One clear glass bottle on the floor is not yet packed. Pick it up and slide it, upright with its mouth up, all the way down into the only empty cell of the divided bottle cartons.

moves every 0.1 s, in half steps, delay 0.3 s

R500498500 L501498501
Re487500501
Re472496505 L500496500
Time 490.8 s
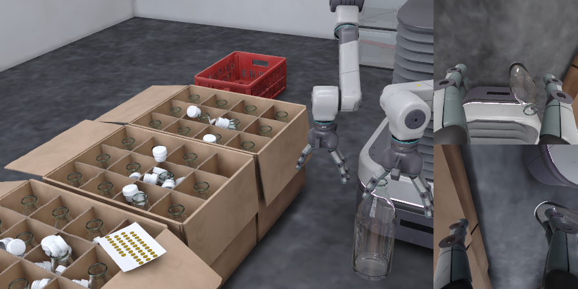C529 R563718595500600500585500448126t500425646i512574647m488574647e591606669 L594692516500600500415500552126t500575645i512426647m488426647e684623546

R501496499e460494505
R501492499t500503500i500498500m500498500e459494506 L504496499
R503480497t500508500i500492500m500492500e474492508 L519498493
R507464493t500512500i500488500m500488500 L536498485
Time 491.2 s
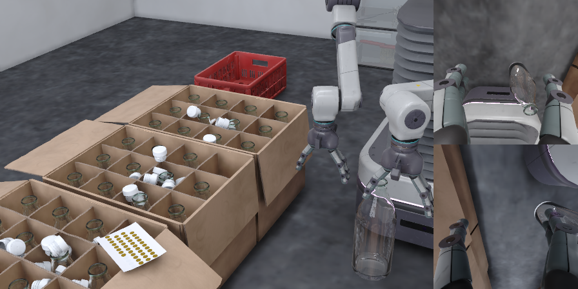C529 R563718595500600500585500448126t500425646i512574647m488574647e588605670 L594692516500600500415500552126t500575645i512426647m488426647e684624546

R510446487t500511500i500489500m500489500 L553494474
R513432485t500508499i500490499m500490499 L570496469
R519420476t500506500i500489500m500489500 L580494462e565504490
R526414467t500505500i500489500m500489500 L584494458e570502486
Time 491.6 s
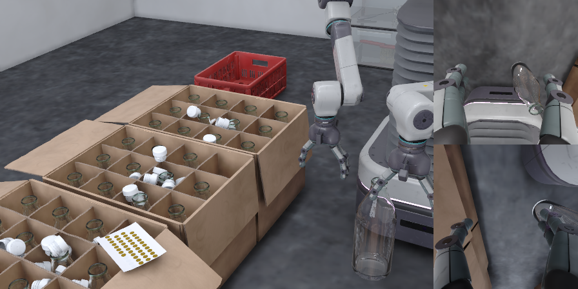C529 R564714594500600500585500448116t500433646i512566647m488566647e583603672 L597692514500600500415500552126t500575645i512426647m488426647e687624546

R535418455t500506500i500490500m500490500 L587494458e568498490
R541428444t500507500i500496500m500496500 L588494459e568494493
R548450434t500508500i500496500m500496500 L586496459e564490491
R555468425t500499500 L586496456e562488490
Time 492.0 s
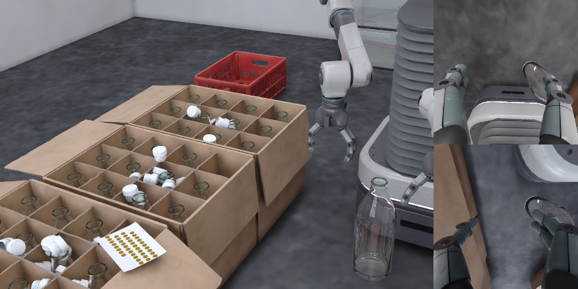C529 R569695588500600500585500448091t500443646i512551647m488551647e584601675 L617691505500600500415500552126t500575645i512426647m488426647e701625544

R558486422t500508500i500489499m500489499 L574494465e554488492
R558496422t500501500i500499500m500499500 L564496471e544490494
R552502430t500505500i500498500m500498500e497540436 L550496477e533492493
R543506441t500501499i500504500m500504500e467530446 L537496484
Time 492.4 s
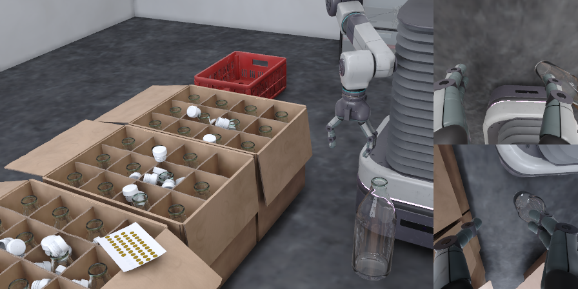C529 R580686573500600500585500448081t500448646i512546647m488546647e588607668 L635691496500600500415500552126t500575645i512426647m488426647e716623543

R533510454i500503500m500503500e464522454 L526496486
R525510468e482516464 L516496493
R517510478e489512474
R512506486e489508483
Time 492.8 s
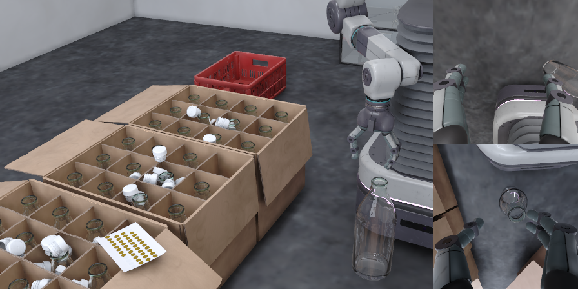C529 R589687559500600500585500448074t500453646i512543647m488543647e588616654 L645690492500600500415500552126t500575645i512426647m488426647e725620542

R504502493e490504490
hold
hold
hold
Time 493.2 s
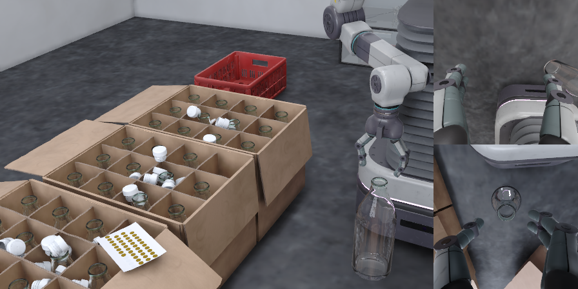C529 R594689554500600500585500448076t500453645i512546647m488546647e585619648 L647690491500600500415500552126t500575645i512426647m488426647e727620542

hold
hold
R500496503 L501496501
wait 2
L500496500
hold
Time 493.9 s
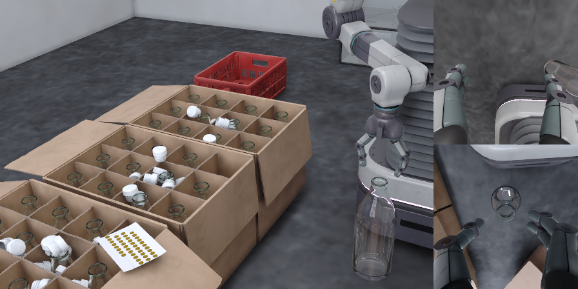C529 R593689554500600500585500448076t500453645i512546647m488546647e584619648 L647690491500600500415500552126t500575645i512426647m488426647e726620542

R500500500t500504501i500497500m500497500
R500518500t500509501i500492500m500492500
R499538499t500512500i500488500m500488500
R499550499t500512500i500488500m500488500
R499554499499500501500t500512500i500488500m500488500
R500540500t500512500i500488500m500488500
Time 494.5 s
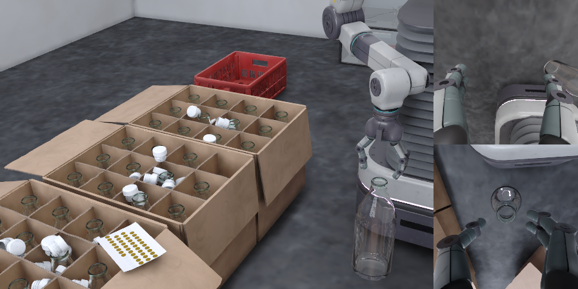C529 R593693554500600500585500448066t500458646i512541647m488541647e584619647 L647690491500600500415500552126t500575645i512426647m488426647e727620542

R500522500t500511500i500488500m500488500
R500510500t500504499i500496499m500496499
Rt500512495i500492497m500492497
Rt500523490i500484494m500484494
